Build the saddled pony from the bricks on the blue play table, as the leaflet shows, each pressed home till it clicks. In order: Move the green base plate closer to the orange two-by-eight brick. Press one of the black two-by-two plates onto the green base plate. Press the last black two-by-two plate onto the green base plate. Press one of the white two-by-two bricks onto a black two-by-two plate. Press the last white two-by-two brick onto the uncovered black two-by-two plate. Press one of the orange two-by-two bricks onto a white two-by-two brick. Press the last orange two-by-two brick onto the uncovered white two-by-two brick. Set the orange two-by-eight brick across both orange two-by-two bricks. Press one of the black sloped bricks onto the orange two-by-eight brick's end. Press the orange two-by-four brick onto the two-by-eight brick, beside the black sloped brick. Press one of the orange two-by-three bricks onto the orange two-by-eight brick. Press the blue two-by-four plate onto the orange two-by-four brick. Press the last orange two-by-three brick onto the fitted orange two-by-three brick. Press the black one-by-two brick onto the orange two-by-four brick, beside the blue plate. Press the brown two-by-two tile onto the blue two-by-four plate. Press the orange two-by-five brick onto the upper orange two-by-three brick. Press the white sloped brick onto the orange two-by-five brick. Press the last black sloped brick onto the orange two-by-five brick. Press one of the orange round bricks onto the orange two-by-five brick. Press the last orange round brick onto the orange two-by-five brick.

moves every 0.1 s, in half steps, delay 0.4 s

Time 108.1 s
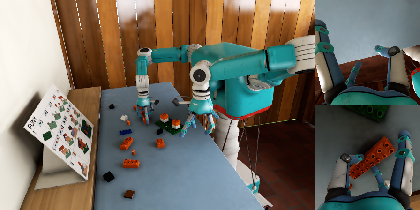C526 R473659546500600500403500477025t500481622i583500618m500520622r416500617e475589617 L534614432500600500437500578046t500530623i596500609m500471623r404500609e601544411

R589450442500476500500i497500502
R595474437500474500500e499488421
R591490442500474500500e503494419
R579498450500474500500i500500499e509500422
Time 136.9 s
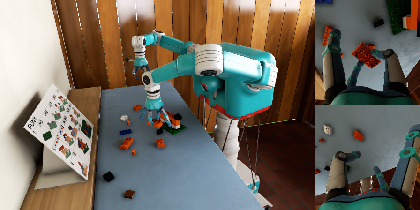C526 R469614589500600500588500547045t500471623i596500609m500529623r404500609e495568657 L491636490500600500552500585025t500518623i577500622m500480623r422500621e540553446

L537510561502522500500e489498541
Re504492503 L527520543502520500500
L517524523500514500500
R502496500 L505520507500508500500
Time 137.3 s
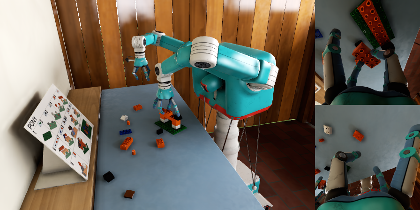C526 R469615589500600500588500547045t500471623i596500609m500529623r404500609e495568657 L504634511500600500567500575025t500518623i577500622m500480623r422500621e538549456

L500514500
L500506500
hold
hold
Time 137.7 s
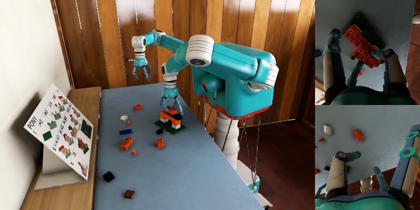C526 R469614589500600500588500547045t500471623i596500609m500529623r404500609e495567657 L510637521500600500576500565025t500518623i577500622m500480623r422500621e536549463

hold
hold
hold
L502498498
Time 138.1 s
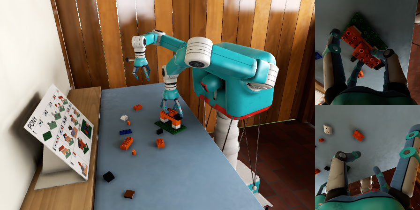C526 R469614589500600500588500547045t500471623i596500609m500529623r404500609e495567657 L510640521500600500578500563025t500518623i577500622m500480623r422500621e535551464

L505498497
L505498495
L505498493
L505498495
L505498497
L502500498
L502504500
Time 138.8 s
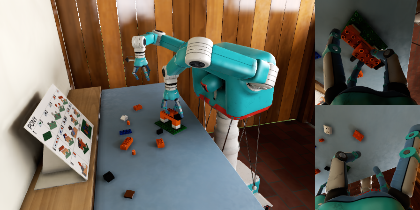C526 R469614589500600500588500547045t500471623i596500609m500529623r404500609e495567657 L511640520500600500578500563025t500518623i577500622m500480623r422500621e535551463

L502506502
L502506500
L500510500
L500518500
